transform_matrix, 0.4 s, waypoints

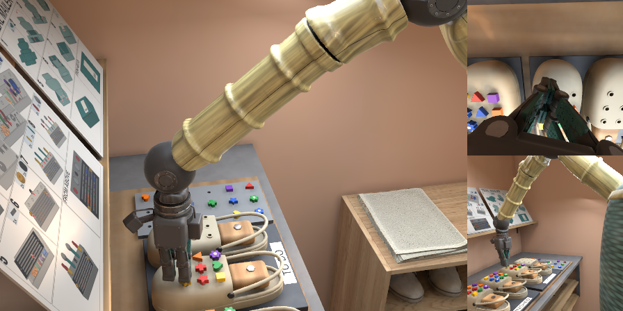R 804 -107 121, 0 0 -100, -7 -100 0, 0. Camera 657 692 870, 4 -85 -52, -100 -5 0
matrix: 0.998 -0.070 0.001 0.804 -0.070 -0.998 0.004 -0.107 0.001 -0.004 -1.000 0.121; gripper: 0.000

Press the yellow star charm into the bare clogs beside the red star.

matrix: 0.998 -0.070 0.002 0.804 -0.070 -0.998 0.003 -0.107 0.002 -0.003 -1.000 0.103
